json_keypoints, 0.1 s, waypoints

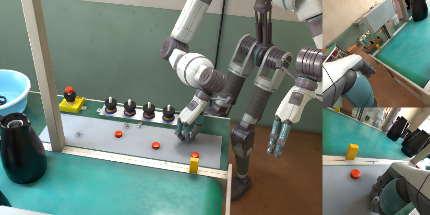R 547 162 21, -1 1 -100, 100 -9 -1, 10, tips 22 40 154, 34 68 155, 9 73 155. L 516 522 250, 0 0 -100, -94 -34 0, 119, tips 21 14 152, 30 -130 154, 6 -130 154. Base. Camera 1368 933 992, -53 -61 -59, -77 64 3
{"right": {"points": [547.3, 161.0, 140.8, 531.8, 163.8, 20.9, 561.5, 161.0, 20.7], "thumb": [21.5, 40.2, 153.7], "index": [34.1, 67.5, 155.0], "middle": [9.1, 73.4, 154.6]}, "left": {"points": [517.0, 521.8, 370.3, 451.1, 498.3, 250.6, 581.8, 545.5, 250.0], "thumb": [21.4, 13.5, 151.9], "index": [29.9, -129.6, 153.6], "middle": [5.8, -130.1, 154.5]}, "base": [0.0, 0.0, 0.000]}

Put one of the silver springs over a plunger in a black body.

{"right": {"points": [542.4, 139.2, 170.8, 531.8, 141.5, 50.9, 551.7, 139.7, 50.8], "thumb": [21.6, 48.7, 151.7], "index": [33.4, 66.9, 153.7], "middle": [9.1, 68.7, 153.4]}, "left": {"points": [517.2, 521.6, 369.7, 451.3, 498.1, 250.0, 582.1, 545.3, 249.4]}, "base": [-0.3, 1.0, 0.000]}
